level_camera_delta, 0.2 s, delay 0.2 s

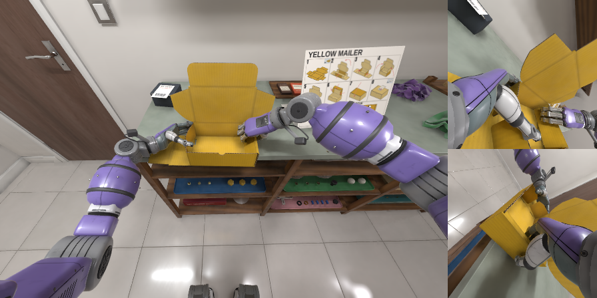R 109 415 398, 3 92 40, -100 2 2, 27, tips 16 31 123, 21 74 125, 4 73 125, -13 78 121. L -109 390 400, 100 5 -7, -6 -12 -99, 96, tips 19 15 121, 21 -111 122, 4 -109 124, -13 -110 120. Base. Head 0 50. Camera 1317, 0 77 64, 100 0 0

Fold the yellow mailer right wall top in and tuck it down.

R501502515536499496492t500505500i499495500m500497500r500500500 L500502500500500500500t496500500i500501500m500500500r500500500
